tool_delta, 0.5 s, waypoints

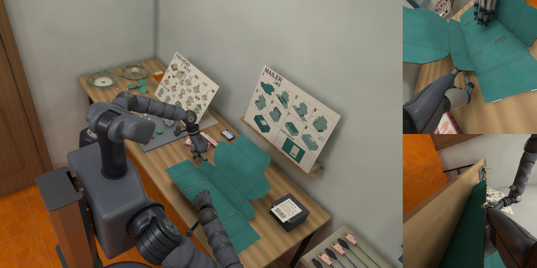R 139 1194 883, 46 76 46, -62 -10 78, 43, tips 13 18 124, 21 76 126, 4 76 125, -12 77 122, -28 79 109. L 80 1199 1183, -13 98 12, -75 -17 63, 0, tips 39 -83 86, 25 -143 96, 5 -40 64, -10 -38 58, -22 -37 55. Base. Camera 1211, 6 66 75, 100 -9 0

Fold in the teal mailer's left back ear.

R512494517501504500503t518497501i502499500m500500500r500499500l500499500 L565511486500504478500t500500500i506500500m500500500r499500500l500500500 B500500500
